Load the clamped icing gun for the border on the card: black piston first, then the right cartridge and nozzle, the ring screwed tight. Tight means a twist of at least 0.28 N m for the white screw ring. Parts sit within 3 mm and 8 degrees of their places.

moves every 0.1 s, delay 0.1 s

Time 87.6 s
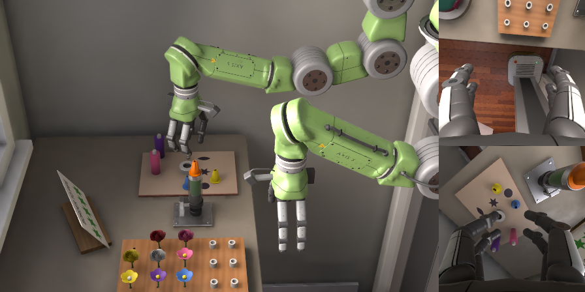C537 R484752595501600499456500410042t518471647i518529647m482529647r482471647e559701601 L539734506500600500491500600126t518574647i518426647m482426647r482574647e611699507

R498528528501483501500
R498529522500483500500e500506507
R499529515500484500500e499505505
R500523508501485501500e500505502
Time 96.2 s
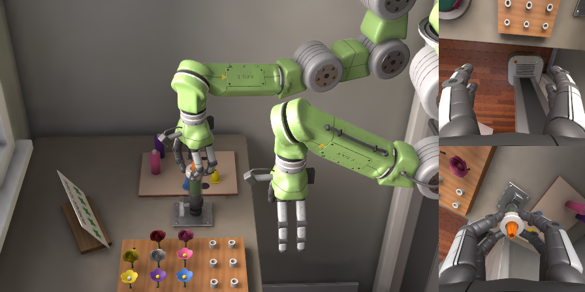C537 R489748564500600500441500581022t519481645i518519645m482520645r482480645e561692592 L539734506500600500491500600126t518574647i518426647m482426647r482574647e611699507

R502502500500532500500i501488496m501487496r501513496
R502502500500543500500t499507497i501486495m501486495r501514495
R502502500500550500500i501486495m501485495r501514495
R502502500500552500500i501486496m501485495r501514496e499505500
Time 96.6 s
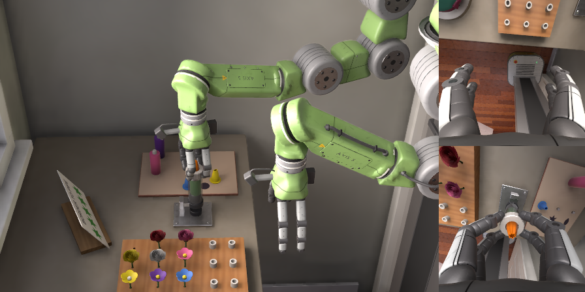C537 R489748564500600500482500598022t519481645i518519645m482520645r482480645e561694592 L539734506500600500491500600126t518574647i518426647m482426647r482574647e611699507

R502502500500553500500t500509498i501484495m501483494r501516495
R502502500500553500500t500510497i501482494m501481493r501518494
R502502500500552499500t499511496i501482493m501481493r501519493
R502502500500552499500t499509497i501485494m501484494r501516494
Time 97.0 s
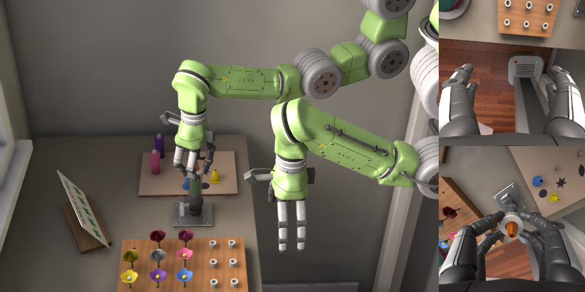C537 R489748565499600500557500582021t519481645i518519645m482520645r482480645e561697591 L539734506500600500491500600126t518574647i518426647m482426647r482574647e611699507

R502502500500552500500t499507498i501488496m501487496r501514496
R502502500500552500500t499506498i501489496m501488496r501512496
R502502500500552500500i501490497m501489497r501511497
R501502500500552499500t499505498i501491497m501490497r501510497
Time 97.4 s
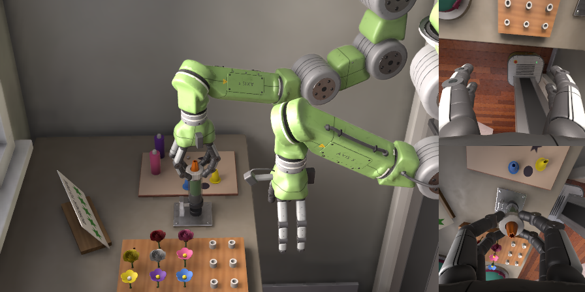C537 R489749565499600500598501519022t519481646i518519645m482520645r482480645e560701591 L539734506500600500491500600126t518574647i518426647m482426647r482574647e611699507

R501503500500552499500i501492497m501491497r501510497
R501503500500553500500i501492497m501490497r501510497
R501502500500553500500t499506498i501489496m501488496r501512496
R501502500500552499500t499508498i501487496m501486495r501514496
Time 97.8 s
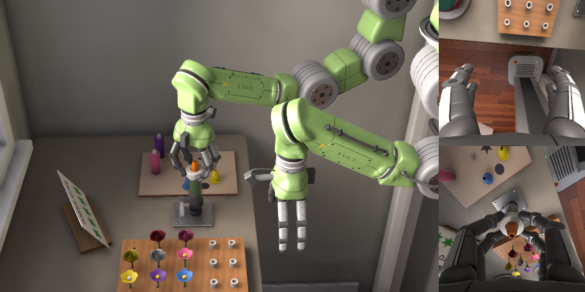C537 R489749565499600500583501444022t519481645i518519645m482520645r482480645e559705591 L539734506500600500491500600126t518574647i518426647m482426647r482574647e611699507

R501502500500552499500t500509497i501486495m501485494r501515495
R501502500500552500500i501486495m501485494r501515495
R501502500499552500500t499508497i501487496m501486495r501514495
R501502500499552500500i501487496m501487496r501514496
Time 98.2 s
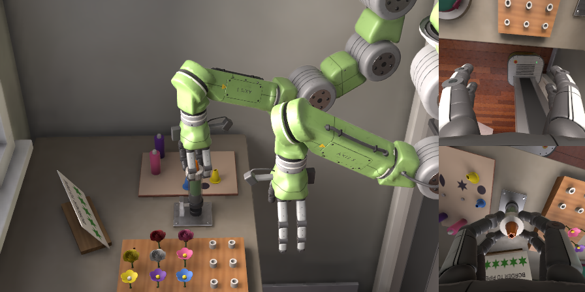C537 R489749564500600500519501402022t519481645i518519645m482519645r482480645e558709590 L539734506500600500491500600126t518574647i518426647m482426647r482574647e611699507

R501502500500552500500i501487496m501487496r501514496e498503500
R501502500500552499500i501487496m501486496r501514496e500499500
R501502500499552500500i501488496m501486496r501514496e501500501
R501502500499552500500i501488496m501486495r501514496
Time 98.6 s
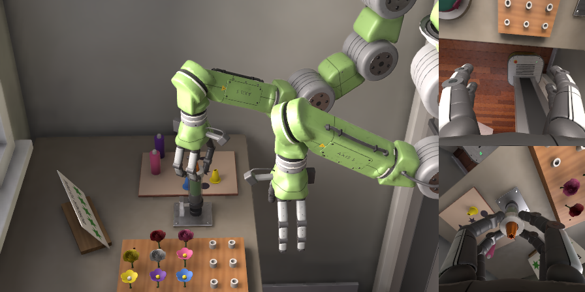C537 R489749564500600500445500417022t518481645i518519645m482520645r482480645e558710590 L539734506500600500491500600126t518574647i518426647m482426647r482574647e611699507

R502502501500552500500t500507498i501488496m501487495r501514496e499502500
R502502501500553500500i501488496m501487495r501513496
R502502500499548500500i501488496m501487495r501513496e500503500
R502502500499539500500i501489496m501487496r501513496
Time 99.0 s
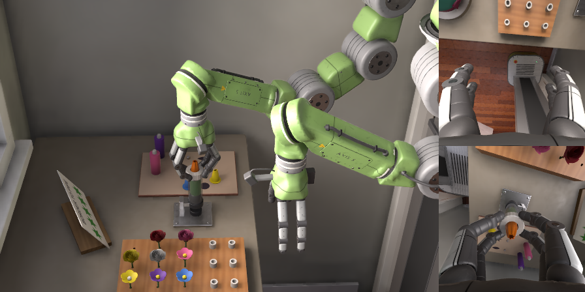C537 R489749564500600500402500480022t519481645i518519645m482520645r482480646e558711590 L539735506500600500491500600126t518574647i518426647m482426647r482574647e611699507

R502502500500526500500i501489496m501488496r501513496
R502502500500512500500t499506498i501489496m501488496r501512496
Ri501489496m501488495r501512496
Ri501489496m501487495r501512496
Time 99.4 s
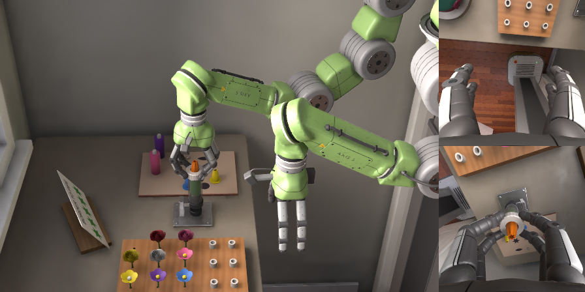C537 R489749564500600500402500520022t519481645i518519645m482520645r482480645e557712590 L539734506500600500491500600126t518574647i518426647m482426647r482574647e611699507

Ri501488496m501487495r501512496
Rt500503499i501494498m501493498r501506498
R502502500500499500500t501500500i500499500m500500501r500500501
Rt500499500i500501500m500501500r500499500
R502502500500499499500t500498500i500501500m500501500r500499500
R501502500500497499500t499498500i500502500m500502500r500498500
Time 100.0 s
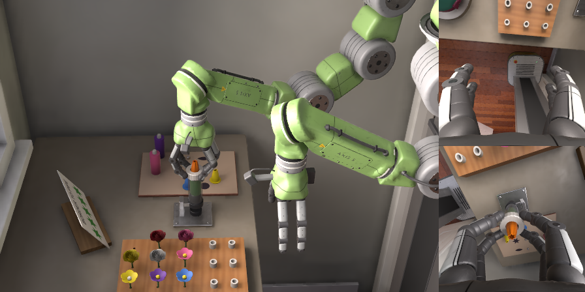C537 R489749564499600500402500519024t519480645i518521645m482521646r482479646e558712590 L539734506500600500491500600126t518574647i518426647m482426647r482574647e611698507

R501502500500494500500t499497500i500502500m500502500r500497500
R502502500500487500500t499490501i500509501m500509501r500491501
R502501500500478500500t500488501i500511501m500511501r500489501
R501500500500467500500t500492501i500509501m500512501r500493501
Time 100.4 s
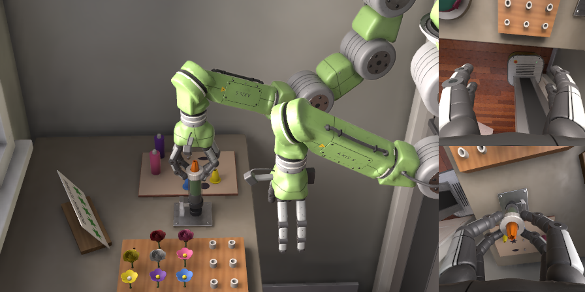C537 R489750564500600500400500509032t518476645i518524645m482524645r482476646e558711590 L539734506500600500491500600126t518574647i518426647m482426647r482574647e611699507

R501499501500457500500t500498501i500503501m500503501
R501499501500451500500
R501499500500450500500t500501500i500499500r500501500
R501499500500449500500m500498500
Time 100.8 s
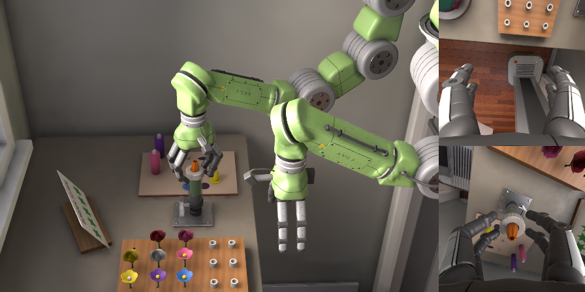C537 R489750565500600500413500450047t518469647i518532647m482533647r482469646e558709591 L539734506500600500491500600126t518574647i518426647m482426647r482574647e611698507

R501499501500449500500
R501499500500450500500
R501499500500450500500
R501499500500449500500
